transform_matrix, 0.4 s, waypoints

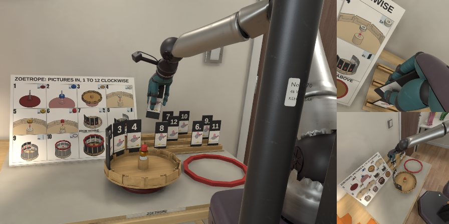R 623 300 201, 0 9 -100, 99 15 2, 0, tips 15 39 124, 21 55 125, 4 52 125, -12 49 122, -28 49 109. Base. Camera -407 314 460, 96 -7 -26, -5 -100 8
matrix: -0.148 0.989 0.002 0.623 0.985 0.147 0.089 0.300 0.088 0.016 -0.996 0.201; gripper: 0.000; thumb: 0.015 0.039 0.124; index: 0.021 0.055 0.125; middle: 0.004 0.052 0.125; ring: -0.012 0.049 0.122; little: -0.028 0.049 0.109
base: 0.000 0.000 0.000

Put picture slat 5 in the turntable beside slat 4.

matrix: 0.025 1.000 0.013 0.535 0.991 -0.026 0.133 0.296 0.133 0.009 -0.991 0.169; thumb: 0.014 0.046 0.122; index: 0.021 0.051 0.124; middle: 0.005 0.051 0.125; ring: -0.012 0.047 0.121
